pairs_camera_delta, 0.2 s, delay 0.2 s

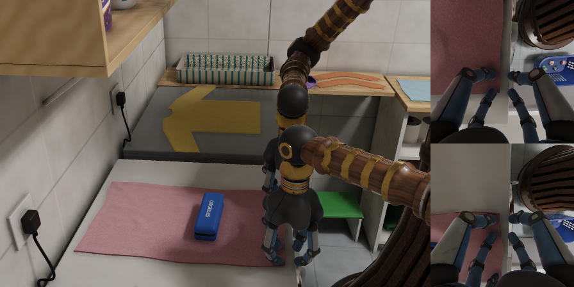R 192 142 1202, 0 88 48, 63 38 -68, 44, tips 0 -31 179, 33 0 179, 0 33 179, -32 0 179. L 170 250 1002, 1 88 48, 78 -31 55, 44, tips 0 30 179, 33 0 179, 0 -33 179, -33 0 179. Camera 723, 0 -88 -48

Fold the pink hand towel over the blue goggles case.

R: position x=-3 y=+3 z=-1 rotation rx=+0.0 ry=+0.0 rz=+0.1 grip=-15 thumb thumb_x=+0 thumb_y=+9 thumb_z=+0 index index_x=-8 index_y=+0 index_z=+0 middle middle_x=+0 middle_y=-8 middle_z=+0 ring ring_x=+9 ring_y=+0 ring_z=+0 | L: position x=-3 y=+1 z=+5 rotation rx=+0.0 ry=-0.1 rz=+0.2 grip=-18 thumb thumb_x=+0 thumb_y=-10 thumb_z=+0 index index_x=-9 index_y=+0 index_z=+0 middle middle_x=+0 middle_y=+10 middle_z=+0 ring ring_x=+9 ring_y=+0 ring_z=+0
